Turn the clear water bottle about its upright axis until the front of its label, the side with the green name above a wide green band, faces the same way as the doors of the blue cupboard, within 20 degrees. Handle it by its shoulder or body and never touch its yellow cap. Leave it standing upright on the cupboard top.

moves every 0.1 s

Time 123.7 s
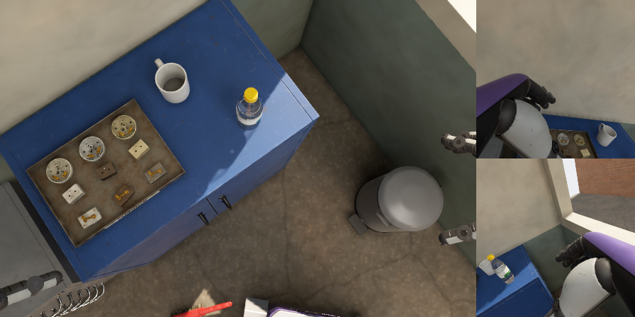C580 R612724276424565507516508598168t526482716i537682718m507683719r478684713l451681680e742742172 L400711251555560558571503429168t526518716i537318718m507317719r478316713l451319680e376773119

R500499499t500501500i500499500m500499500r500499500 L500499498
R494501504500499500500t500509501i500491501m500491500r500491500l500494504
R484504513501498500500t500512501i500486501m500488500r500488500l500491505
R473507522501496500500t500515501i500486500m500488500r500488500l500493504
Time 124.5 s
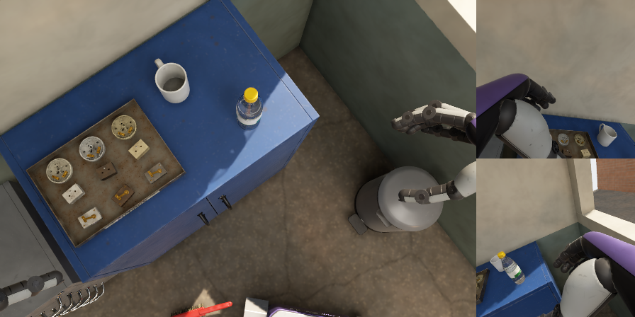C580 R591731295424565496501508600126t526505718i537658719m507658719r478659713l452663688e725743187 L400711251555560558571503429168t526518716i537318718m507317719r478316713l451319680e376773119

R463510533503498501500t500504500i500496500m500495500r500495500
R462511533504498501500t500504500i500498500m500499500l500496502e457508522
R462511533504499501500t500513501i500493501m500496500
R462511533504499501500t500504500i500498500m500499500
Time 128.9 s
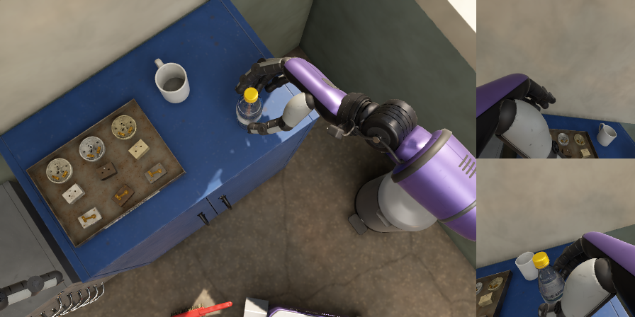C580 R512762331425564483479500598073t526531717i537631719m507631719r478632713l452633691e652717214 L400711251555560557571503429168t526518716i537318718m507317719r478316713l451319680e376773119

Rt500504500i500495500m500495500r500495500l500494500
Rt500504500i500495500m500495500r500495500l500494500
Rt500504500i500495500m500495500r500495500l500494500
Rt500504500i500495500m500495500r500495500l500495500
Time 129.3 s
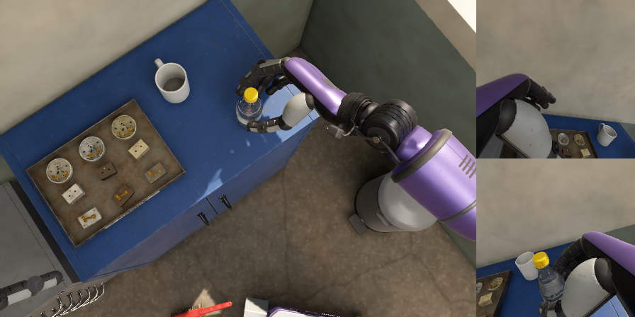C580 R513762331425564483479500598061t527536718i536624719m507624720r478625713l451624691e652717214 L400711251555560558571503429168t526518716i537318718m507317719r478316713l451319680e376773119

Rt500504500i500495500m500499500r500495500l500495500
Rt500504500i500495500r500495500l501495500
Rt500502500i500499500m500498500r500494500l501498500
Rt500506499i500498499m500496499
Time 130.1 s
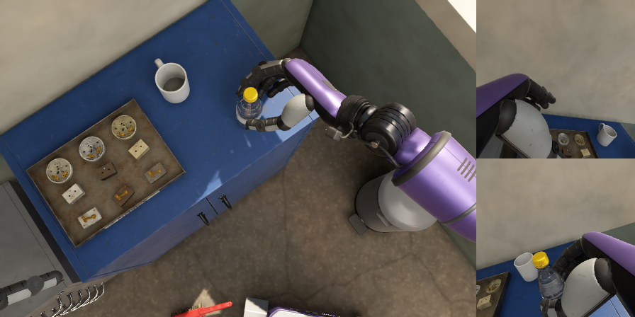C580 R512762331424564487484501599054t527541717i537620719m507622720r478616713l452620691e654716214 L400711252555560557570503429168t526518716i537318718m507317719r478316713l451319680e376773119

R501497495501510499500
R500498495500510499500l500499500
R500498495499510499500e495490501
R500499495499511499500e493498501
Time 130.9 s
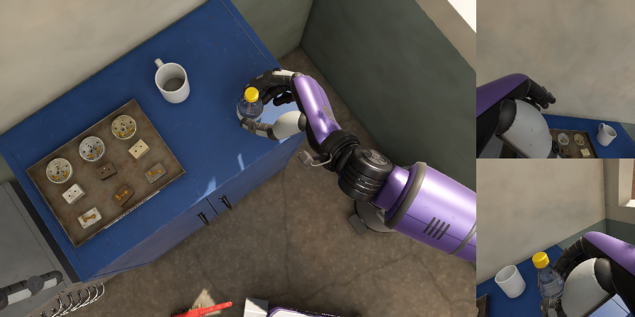C580 R513762331425564517521499598053t526541717i537620719m507621720r478615713l452619691e661706214 L401711252555560557570503429168t526518716i537318718m507317719r478316713l451319680e376773119

R498500493499515500500
R496500493498515500500
R496500494498515500500
R497500495499516500500
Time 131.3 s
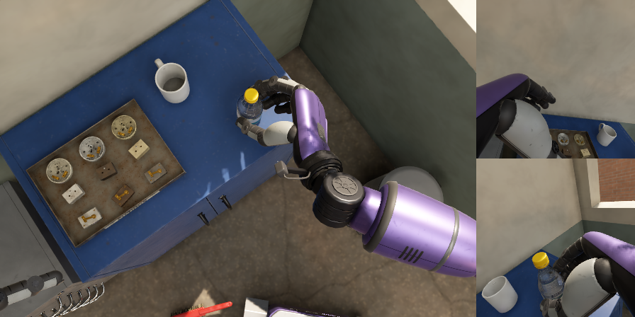C580 R513762330431564535545499589053t526541717i537620719m507621720r478615713l452619691e655708214 L400711251555560557570503429168t526518716i537318718m507317719r478316713l451319680e376773119

R497500495499516500500
R497500495499516500500
R497500496499516499500
R497499496499516499500
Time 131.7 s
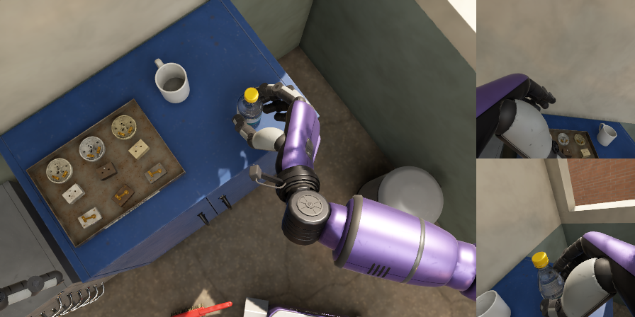C580 R513762330440563549563500577053t526541717i537620720m507621720r478615713l452619691e642709213 L401711251555560557571503429168t526518716i537318718m507317719r478316713l451319680e376773119

R497499496499517499500
R497499495499517499500
R497499495499515499500
R498499495499512500500
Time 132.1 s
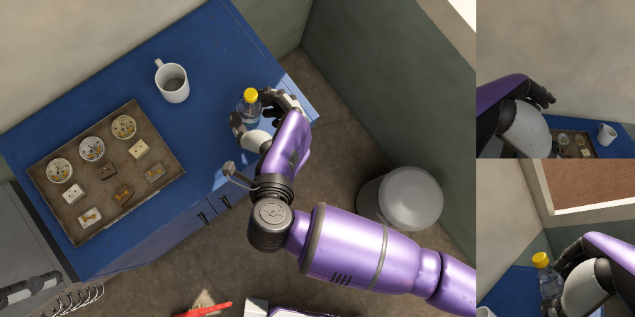C580 R512762330455564562581500558053t526541717i537620720m507621720r478615713l452619691e625708210 L400711251555560557571503429168t526518716i537318718m507317719r478316713l451319680e376772119

R499499496499507500500
hold
hold
hold
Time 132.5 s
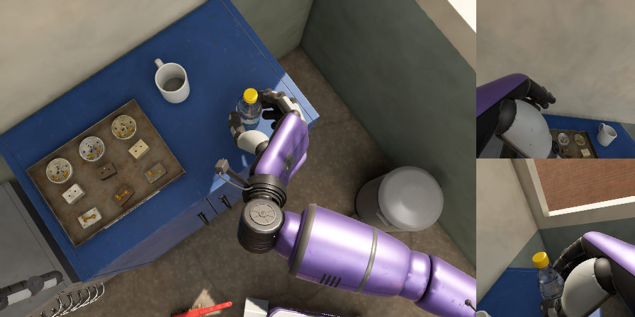C580 R512762330458564564583500555053t526541717i537620720m507621720r478615713l452619691e620709209 L400711251555560557571503429168t526518716i537318718m507317719r478316713l451319680e376773119

R501499499
Rt501509498i500494498m500496498
Rt501504499i500498499m500498499
Rt500499500i500501500m500501500r500501500l500501500
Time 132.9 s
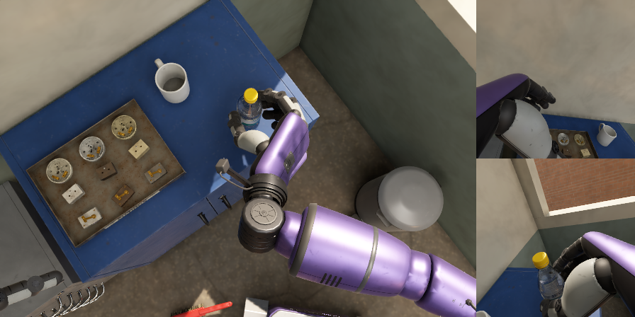C580 R512762330458564564583500555054t526540717i537620719m507621720r478615713l452619691e620709209 L400711251555560557571503429168t526518716i537318718m507317719r478316713l451319680e376773119

Rt500498500i500502500m500502500r500502500l500502500
Rt500497500i500503500m500504500r500504500l500504500
Rt500497500i500504500m500504500r500505500l500505500
Rt500490500i500512500m500511500r500516500l500517500
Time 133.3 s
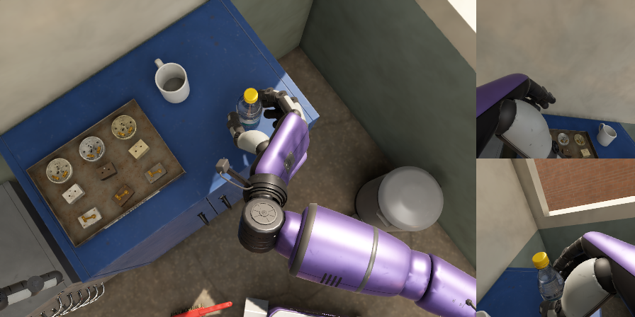C580 R512762330458564564583500555062t526536717i537624719m507626720r478620713l452624691e620709209 L400711251555560558571503429168t526518716i537318718m507317719r478316713l451319680e376773119

Rt500483500i500519500m500517500r500523500l500524500
Rt500479500i500523500m500522499r500525500l501522500
Rt500486500r500518500l501512500
hold
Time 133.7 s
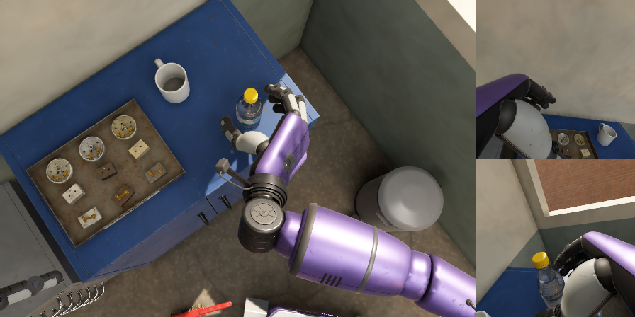C580 R512762330458564564583500555107t526515718i537648719m507649719r478648713l453649691e620709209 L400711251555560557571503429168t526518716i537318718m507317719r478316713l451319680e376773119

Rl500504500
Rl499505500
hold
hold
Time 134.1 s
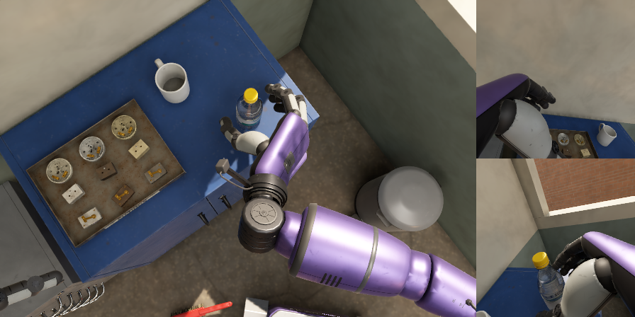C580 R512762330458564564583500555108t526515718i537649719m507650719r478650713l452654691e620709209 L400711251555560558571503429168t526518716i537318718m507317719r478316713l451319680e376773119

hold
hold
hold
hold
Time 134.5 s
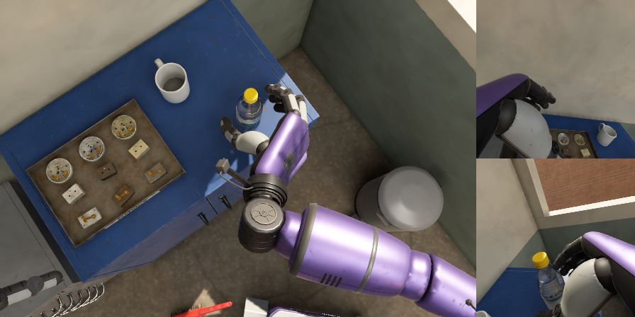C580 R512762330458564564583500555108t526515718i537649719m507650719r478650713l452654691e620709209 L400711251555560558571503429168t526518716i537318718m507317719r478316713l451319680e376773119

hold
R501499497
R504495493
R508489487
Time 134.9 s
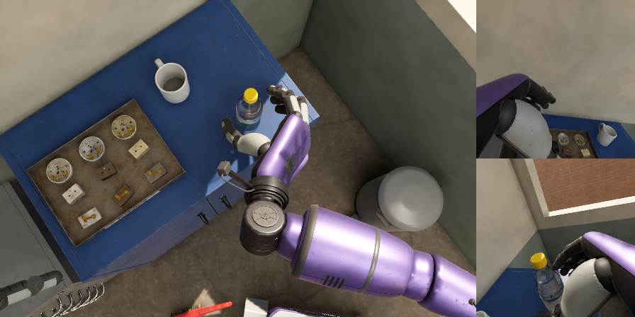C580 R514761328458564564583500555108t526515718i537649719m507650719r478650713l452654691e622708209 L400711252555560557570503429168t526518716i537318718m507317719r478316713l451319680e376773119

R513483480
R516480474
R518478471
R519477471
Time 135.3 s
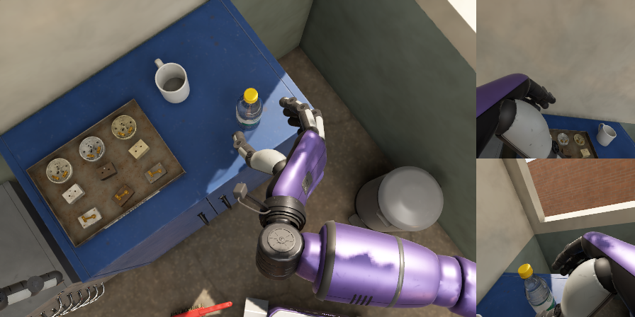C580 R521751317457563565584500555108t526515718i537649719m507650719r478650713l452654691e633703212 L400711251556560557570503429168t526518716i537318718m507317719r478316713l451319680e376773119

R519476469
R519476469e524494503
R517478473e521495502
R513483479e514489501
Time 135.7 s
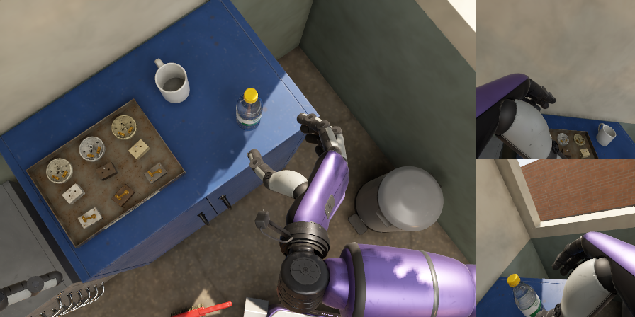C580 R529742305457563565583500555108t526515718i537649719m507650719r478650713l452654691e645698213 L401711251556560557570503429168t526518716i537318718m507317719r478316713l451319680e376773119

R507491488499500499500e507491500
R502497495e501499500
Re500502500
hold
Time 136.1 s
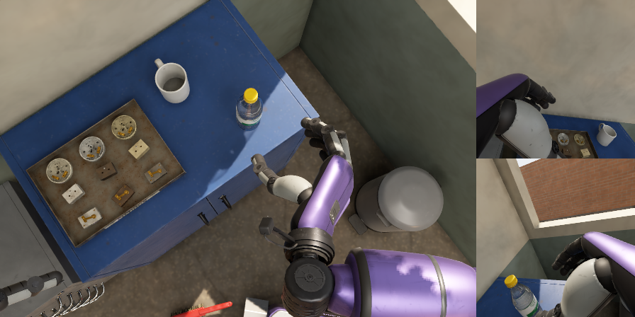C580 R530741303458564564583500555108t526515718i537649719m507650719r478650713l452654691e647694213 L401711251555560557570503429168t526518716i537318718m507317719r478316713l451319680e376773119

hold
hold
hold
hold
